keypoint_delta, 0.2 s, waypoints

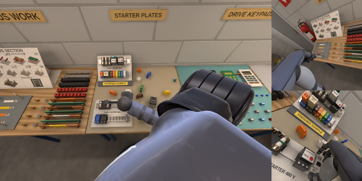R -73 673 331, -2 100 0, -2 0 100, 37, tips 14 11 124, 15 81 125, 7 45 63, -10 43 56, -22 42 51. L -566 297 1, 0 100 0, 70 0 -72, 96, tips 15 12 123, 21 -106 124, 4 -106 125, -13 -107 122, -28 -104 102. Base. Head -44 57. Camera 727, 0 84 54, 100 0 0

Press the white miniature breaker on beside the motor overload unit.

R501486500500501495500501504t500498500i500504500m500500500r500499500l500500500 L500500499 B500500500
